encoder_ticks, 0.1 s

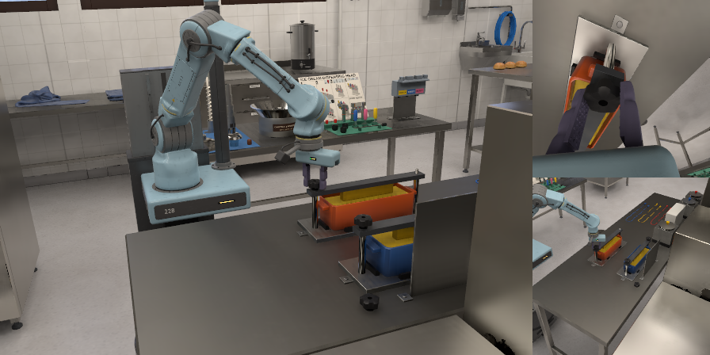R joints -13 37 28 96 -37 61 -94, 516 275 135, 0 -1 -100, -81 -59 0, 34. Torso joints 532. Base. Camera 1532 -162 533, -90 29 -33, 32 95 -4
1903,2469,2362,3138,1622,2747,980,34,532,0,0,2048

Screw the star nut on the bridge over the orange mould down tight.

1849,2459,2291,3134,1685,2731,1258,0,532,0,0,2048
